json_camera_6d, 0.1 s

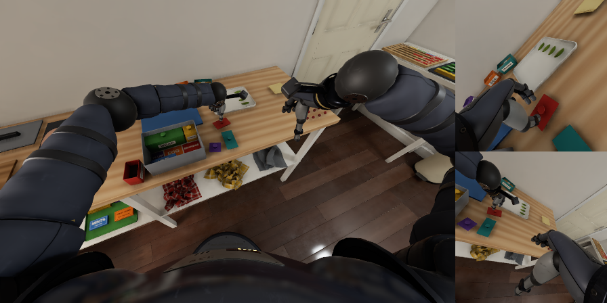R 192 -88 455, 0 57 82, -5 -82 57, 96, tips 15 -12 123, 21 106 124, 4 106 125, -13 107 122, -28 104 102. L -34 -177 749, 0 57 82, 10 81 -57, 30, tips 15 -24 124, 24 -69 125, 7 -69 125, -10 -41 66, -21 -39 60. Base. Camera 573, 0 -57 -82
{"right": {"position": [0.192, -0.088, 0.455], "rotation": [-0.999, 0.038, -0.025, -0.045, -0.819, 0.572], "gripper": 0.096, "thumb": [0.015, -0.012, 0.123], "index": [0.021, 0.106, 0.124], "middle": [0.004, 0.106, 0.125], "ring": [-0.013, 0.107, 0.122], "little": [-0.028, 0.104, 0.102]}, "left": {"position": [-0.034, -0.177, 0.749], "rotation": [0.995, -0.085, 0.057, 0.103, 0.815, -0.570], "gripper": 0.030, "thumb": [0.015, -0.024, 0.124], "index": [0.024, -0.069, 0.125], "middle": [0.007, -0.069, 0.125], "ring": [-0.010, -0.041, 0.066], "little": [-0.021, -0.039, 0.060]}, "base": [0.000, 0.000, 0.000]}

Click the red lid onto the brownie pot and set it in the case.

{"right": {"position": [0.191, -0.088, 0.455], "rotation": [-0.999, 0.038, -0.026, -0.045, -0.819, 0.572], "gripper": 0.096, "thumb": [0.015, -0.012, 0.123], "index": [0.021, 0.106, 0.124], "middle": [0.004, 0.106, 0.125], "ring": [-0.013, 0.107, 0.122], "little": [-0.028, 0.104, 0.102]}, "left": {"position": [-0.032, -0.173, 0.756], "rotation": [0.999, -0.036, 0.022, 0.042, 0.819, -0.572], "gripper": 0.030, "thumb": [0.015, -0.024, 0.124], "index": [0.024, -0.069, 0.125], "middle": [0.006, -0.069, 0.125], "ring": [-0.010, -0.041, 0.066], "little": [-0.021, -0.039, 0.060]}, "base": [0.000, 0.000, 0.000]}
